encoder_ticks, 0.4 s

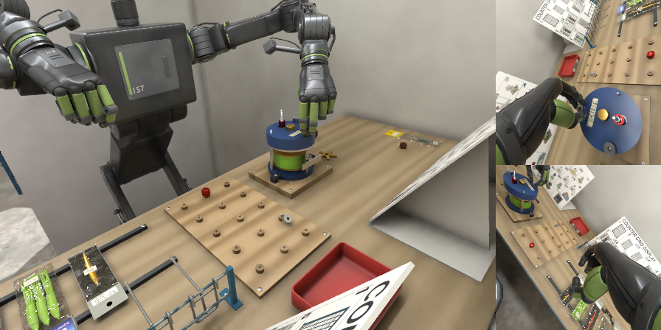R joints 137 75 -111 130 -85 69 -148, 384 -241 234, 0 0 -100, 91 42 1, 13, tips 18 27 106, 18 67 108, 6 43 74, -10 40 66, -22 39 60. L joints 109 47 -109 95 105 -48 -4, 538 157 148, 0 1 -100, -66 75 1, 8, tips 15 -34 124, 23 -57 125, 6 -58 124, -10 -43 56, -22 -42 51. Torso joints 358. Base. Camera 920 -343 408, -67 55 -49, 66 75 -7
3602,2903,785,3522,1086,2832,360,13,18,27,106,18,67,108,6,43,74,-10,40,66,-22,39,60,3292,2583,813,3128,3241,1499,1998,8,15,-34,124,23,-57,125,6,-58,124,-10,-43,56,-22,-42,51,358,0,0,2048

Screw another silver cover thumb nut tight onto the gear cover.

3601,2902,783,3522,1084,2830,360,14,18,26,106,17,68,108,6,44,74,-10,40,66,-21,39,59,3157,2494,976,2869,3491,1217,1357,0,15,-47,120,22,-49,122,6,-51,121,-10,-43,56,-22,-42,51,359,0,0,2048
